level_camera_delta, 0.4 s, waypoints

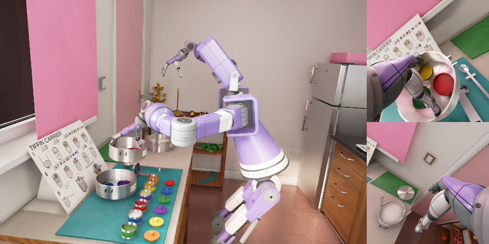R -67 144 1794, 0 100 0, -99 0 14, 96, tips 15 -12 123, 21 106 124, 4 106 125, -13 107 122. L -230 456 1235, 4 100 0, 100 -4 -4, 96, tips 15 19 117, 22 -131 107, 4 -129 110, -13 -130 105. Base. Camera 623, 1 24 97, 100 -6 0

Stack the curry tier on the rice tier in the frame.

R501499499 L500499499500500500499t510538462i501498498m494477479r499484485 B505441461
